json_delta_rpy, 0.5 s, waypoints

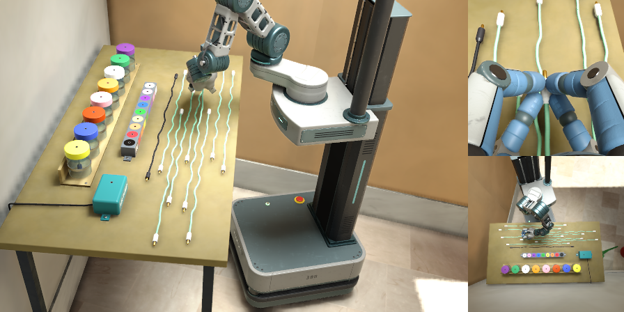R 378 -224 77, -22 -77 -60, -56 61 -56, 13, tips 0 -14 155, 13 0 154, 0 18 156, -18 0 156. Base. Camera 729 1456 1049, -22 -76 -61, -97 23 6

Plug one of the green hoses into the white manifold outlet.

{"arm": {"position": {"x": 10.7, "y": -2.5, "z": 28.7}, "rotation": {"roll": 1.1, "pitch": -6.5, "yaw": -1.5}, "grip": 0.05, "thumb": {"thumb_x": 0.0, "thumb_y": -0.4, "thumb_z": -0.2}, "index": {"index_x": 0.3, "index_y": 0.0, "index_z": 0.2}, "middle": {"middle_x": 0.0, "middle_y": -5.2, "middle_z": -2.3}, "ring": {"ring_x": 4.0, "ring_y": 0.0, "ring_z": -2.2}}}
